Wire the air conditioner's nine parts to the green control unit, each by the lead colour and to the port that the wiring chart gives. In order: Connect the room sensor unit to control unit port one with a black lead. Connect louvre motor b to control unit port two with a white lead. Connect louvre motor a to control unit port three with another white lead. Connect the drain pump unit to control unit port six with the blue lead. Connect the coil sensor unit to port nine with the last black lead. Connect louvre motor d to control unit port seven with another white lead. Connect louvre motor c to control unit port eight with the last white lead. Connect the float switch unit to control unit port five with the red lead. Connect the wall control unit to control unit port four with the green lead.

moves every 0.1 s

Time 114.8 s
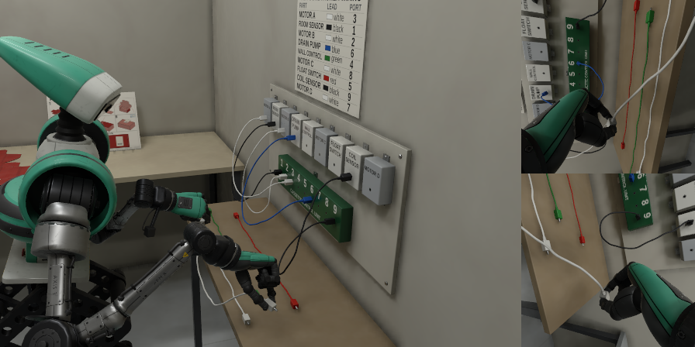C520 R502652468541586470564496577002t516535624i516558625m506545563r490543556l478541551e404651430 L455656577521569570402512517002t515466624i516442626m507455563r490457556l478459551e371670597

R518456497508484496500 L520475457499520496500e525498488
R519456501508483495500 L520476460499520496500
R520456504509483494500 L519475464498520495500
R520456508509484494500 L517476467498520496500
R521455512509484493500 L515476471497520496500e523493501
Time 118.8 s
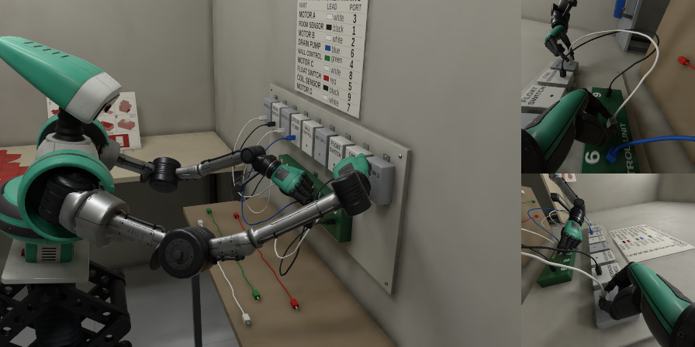C520 R553597494556558560467450580002t517534624i517559626m506545563r490544555l478542551e464614454 L533634559572570505470525592003t516466624i516442625m507455562r490457555l478458550e422633612

Rt500520492i503479491 L503501502t501482494i503518493
Rt500523491i504477490 Lt502479492i504521491
Rt501526489i505474488 Lt502476491i504523490
Rt501527488i505472486 Lt502473489i505526488
R503502501500500500500t502531485i507468483 L503501502t503467485i506532483
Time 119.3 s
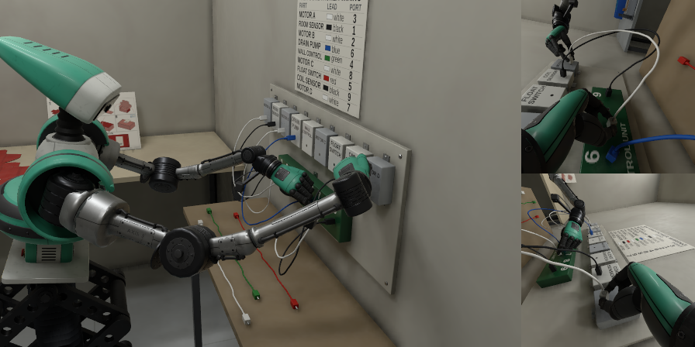C520 R554597494555558560467449580002t517535624i516558625m506545563r490544555l478542551e464613454 L533634559572570504470526592002t516466624i516442625m507455562r490457555l478458550e422632612

R505502501500499500500t502532484i507467482 L504501503499501502500t503467484i506533482
R506502501 L506501504499502503500
R507503501500499500500i507467481 L506501504
R508503502500499500500 L507502504t503467484
R508504502500499500500t501531484 L507503504500500499500
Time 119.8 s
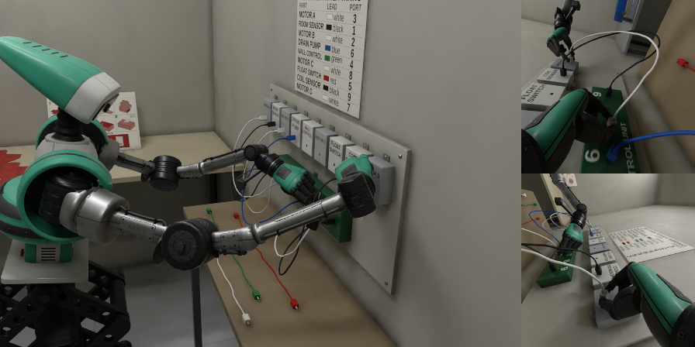C520 R554597494554557562464449578001t518536623i516559625m506545563r490544555l478542551e465610456 L534634559570571502472526592002t516465624i516442625m507455562r490457555l478458550e423631611

R509504502500499500500 L508504505
R509504502500499500500 L508504505501501499500
R510504502500498499500 L508504505
R510505502500498499500 L509504506500502499500
R510505503t500530485 L509504506500501500500
